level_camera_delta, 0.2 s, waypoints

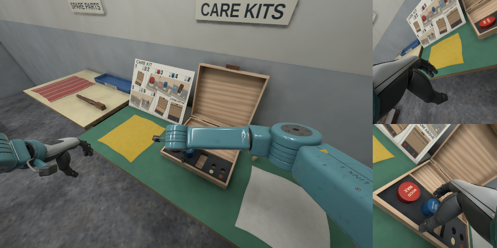R 13 483 353, 0 100 0, 50 0 87, 88, tips 15 -5 125, 23 98 126, 7 98 126. L -351 401 244, 0 100 0, 0 0 -100, 61, tips 15 -9 124, 24 -85 125, 6 -85 125. Base. Head 0 43. Camera 1335, 0 68 74, 100 0 0

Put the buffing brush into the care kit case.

R500494500500500500499t500501500i500500500m500500500 L500500500500500500501t500500500i500500500m501500500 E500500
